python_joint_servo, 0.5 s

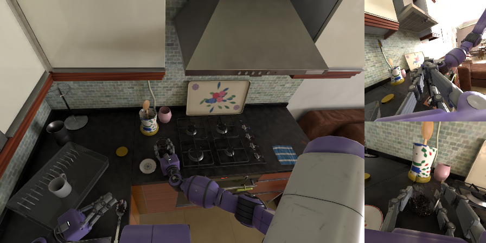R joints 51 0 -64 51 -63 -41 -72, 643 211 40, 92 33 -20, 34 -94 1, 68. L joints -3 19 47 82 123 -100 85, 311 407 170, 63 -76 14, -77 -64 0, 9. Torso joints 518. Camera 67 178 931, 66 -7 -75, -2 -100 8
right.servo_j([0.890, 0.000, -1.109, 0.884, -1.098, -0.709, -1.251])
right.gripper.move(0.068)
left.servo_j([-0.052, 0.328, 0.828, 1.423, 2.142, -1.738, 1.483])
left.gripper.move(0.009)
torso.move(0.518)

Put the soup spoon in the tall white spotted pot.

right.servo_j([0.893, -0.002, -1.110, 0.872, -1.100, -0.698, -1.236])
right.gripper.move(0.059)
left.servo_j([-0.074, 0.333, 0.843, 1.522, 2.178, -1.704, 1.567])
left.gripper.move(0.007)
